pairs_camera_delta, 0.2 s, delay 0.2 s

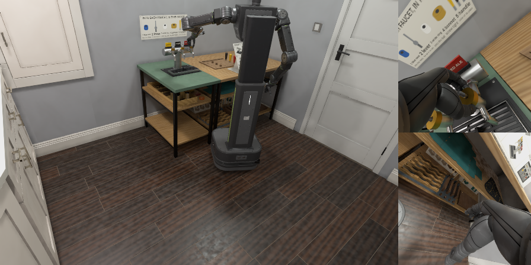R 660 -375 2204, 14 86 50, -25 -45 85, 81, tips 13 -10 103, 18 89 104, 3 90 105, -11 90 102, -24 88 86. L -73 -838 2244, -5 84 55, 68 43 -59, 28, tips 13 -19 104, 20 -60 105, 4 -59 105, -8 -33 52, -17 -33 47. Base. Camera 1515, 5 -84 -55

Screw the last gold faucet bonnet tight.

R: position x=+0 y=+0 z=+0 thumb thumb_x=+0 thumb_y=+0 thumb_z=+0 index index_x=+0 index_y=+0 index_z=+0 middle middle_x=+0 middle_y=+0 middle_z=+0 ring ring_x=+0 ring_y=+0 ring_z=+0 little little_x=+0 little_y=+0 little_z=+0 | L: position x=+1 y=+1 z=+0 rotation rx=-1.7 ry=+26.2 rz=+16.9 grip=-15 thumb thumb_x=+2 thumb_y=-26 thumb_z=-9 index index_x=-2 index_y=+15 index_z=-4 middle middle_x=+0 middle_y=+11 middle_z=-4 ring ring_x=+0 ring_y=+0 ring_z=-3 little little_x=+0 little_y=+0 little_z=-3 | base forward=+0 left=+0 turn_left=+0.0
